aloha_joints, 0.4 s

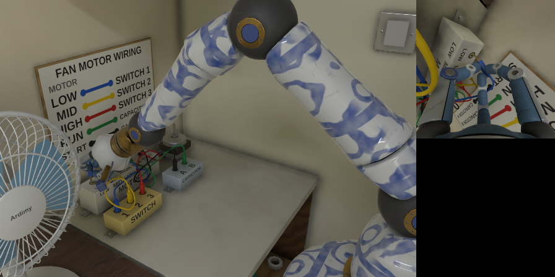R joints -11 41 -8 99 7 -11 -4, 742 37 119, 79 -2 -62, 61 8 79, 10, tips 0 -19 147, 10 1 143, -11 -3 142. Torso joints 525. Base. Camera 74 531 586, 49 -75 -45, -83 -55 0
[-0.191, 0.718, -0.143, 1.722, 0.114, -0.197, -0.068, 0.07, 0.000, -0.019, 0.147, 0.010, 0.001, 0.143, -0.011, -0.003, 0.142, 0.525, 0.000, 0.000, 0.000]

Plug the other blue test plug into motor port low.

[-0.365, 0.759, -0.325, 1.762, 0.184, -0.307, -0.146, 0.08, 0.000, -0.018, 0.147, -0.011, -0.004, 0.130, 0.010, -0.002, 0.130, 0.526, 0.000, 0.000, 0.000]
